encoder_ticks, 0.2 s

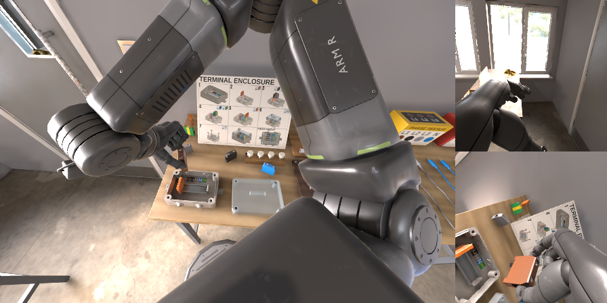R joints 130 7 -112 119 97 -97 111, 336 -68 228, -13 -40 -91, 95 -31 0, 30, tips 16 16 125, 16 76 125, 6 45 63, -10 43 56, -22 42 51. L joints 76 122 -30 139 75 -71 102, 294 446 448, 74 -9 -66, -40 -86 -33, 96, tips 15 12 123, 21 -106 124, 4 -106 125, -13 -107 122, -28 -104 102. Torso joints 348. Base. Head -32 50. Camera 58 -37 555, 53 -34 -78, -54 -84 1
3529,2125,777,3398,3149,949,3307,30,16,16,125,16,76,125,6,45,63,-10,43,56,-22,42,51,2916,3433,1709,3635,2904,1237,3213,96,15,12,123,21,-106,124,4,-106,125,-13,-107,122,-28,-104,102,348,0,0,2048,1680,2622

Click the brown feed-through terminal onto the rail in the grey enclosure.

3424,2056,721,3321,3126,948,3419,14,16,36,120,17,57,121,6,45,63,-10,43,56,-22,42,51,2918,3434,1708,3634,2907,1238,3210,96,15,12,123,21,-106,124,4,-106,125,-13,-107,122,-28,-104,102,347,0,0,2048,1680,2622
